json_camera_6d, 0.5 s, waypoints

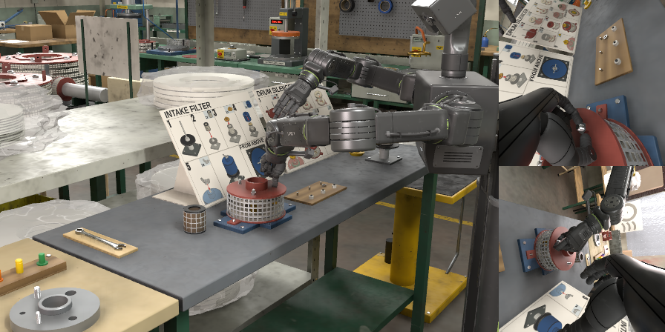R 106 -138 1850, -53 76 37, -27 27 -93, 72, tips 13 -3 104, 18 82 105, 4 81 105, -11 82 102, -23 82 89. L 66 55 1718, -19 94 27, -3 27 -96, 6, tips 15 -26 90, 15 -53 91, 6 -37 54, -8 -35 48, -18 -35 43. Base. Camera 614, 1 -96 -28
{"right": {"position": [0.106, -0.138, 1.850], "rotation": [0.808, 0.586, -0.065, -0.269, 0.268, -0.925], "gripper": 0.072, "thumb": [0.013, -0.003, 0.104], "index": [0.018, 0.082, 0.105], "middle": [0.004, 0.081, 0.105], "ring": [-0.011, 0.082, 0.102], "little": [-0.023, 0.082, 0.089]}, "left": {"position": [0.066, 0.055, 1.718], "rotation": [0.982, 0.190, 0.024, -0.029, 0.273, -0.962], "gripper": 0.006, "thumb": [0.015, -0.026, 0.090], "index": [0.015, -0.053, 0.091], "middle": [0.006, -0.037, 0.054], "ring": [-0.008, -0.035, 0.048], "little": [-0.018, -0.035, 0.043]}, "base": [0.000, 0.000, 0.000]}

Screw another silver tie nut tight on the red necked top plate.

{"right": {"position": [0.106, -0.139, 1.850], "rotation": [0.807, 0.587, -0.065, -0.269, 0.268, -0.925], "gripper": 0.072, "thumb": [0.013, -0.004, 0.104], "index": [0.018, 0.082, 0.104], "middle": [0.004, 0.082, 0.105], "ring": [-0.010, 0.081, 0.102], "little": [-0.023, 0.082, 0.089]}, "left": {"position": [0.068, 0.055, 1.716], "rotation": [0.516, -0.048, 0.855, 0.850, 0.148, -0.505], "gripper": 0.008, "thumb": [0.015, -0.025, 0.090], "index": [0.015, -0.055, 0.092], "middle": [0.006, -0.037, 0.063], "ring": [-0.008, -0.034, 0.055], "little": [-0.017, -0.033, 0.050]}, "base": [0.000, 0.000, 0.000]}
